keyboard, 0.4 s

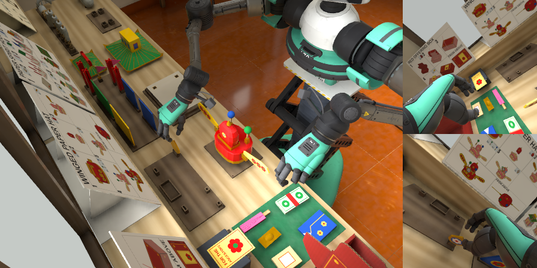R -146 939 737, -7 100 -5, -81 -9 -58, 22, tips 15 28 125, 24 65 125, 6 65 125, -10 40 66, -21 39 60. L 188 794 482, -4 100 -3, 81 5 58, 37, tips 15 -21 125, 24 -73 126, 6 -72 125, -9 -40 66, -21 -39 59. Base. Camera 1057, -4 79 62, 100 5 0

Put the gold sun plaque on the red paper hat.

R> f10 w1 L> f1
